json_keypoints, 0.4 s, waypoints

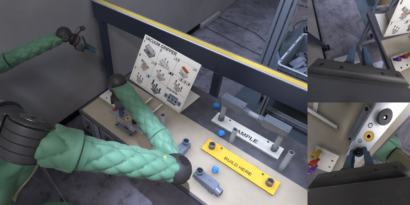R 604 -177 83, -1 1 -100, -82 -57 0, 26. L 898 222 158, 55 -45 -70, -62 -78 1, 19. Camera -143 -794 1153, 60 34 -72, 49 -87 0
{"right": {"points": [604.8, -177.6, 202.6, 622.7, -163.8, 82.5, 585.3, -189.7, 82.6]}, "left": {"points": [831.0, 275.5, 241.7, 885.2, 206.1, 157.9, 909.9, 236.9, 157.6]}}

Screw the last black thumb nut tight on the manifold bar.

{"right": {"points": [604.1, -177.7, 202.3, 631.5, -176.4, 82.2, 576.0, -176.9, 82.4]}, "left": {"points": [830.8, 275.6, 241.7, 885.1, 206.3, 157.8, 909.7, 237.1, 157.6]}}
